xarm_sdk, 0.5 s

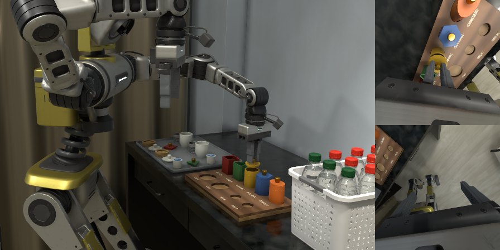R 304 -265 391, 0 0 -100, 0 -100 0, 110. L 504 181 116, 0 0 -100, -70 -71 0, 15. Base. Camera 485 -1259 576, -14 96 -24, 99 14 2
right.set_servo_cartesian([303.7, -264.9, 391.5, -179.9, 0.0, -0.1])
right.set_gripper_position(850)
left.set_servo_cartesian([503.9, 181.4, 116.3, -179.9, 0.1, -44.8])
left.set_gripper_position(115)
base.move(0.0, 0.0, 0.0)

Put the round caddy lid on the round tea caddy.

right.set_servo_cartesian([303.7, -264.9, 391.4, -179.9, 0.0, 0.0])
left.set_servo_cartesian([503.2, 182.0, 105.0, -180.0, 0.2, -44.7])
left.set_gripper_position(84)
base.move(-0.1, 0.0, 0.0)
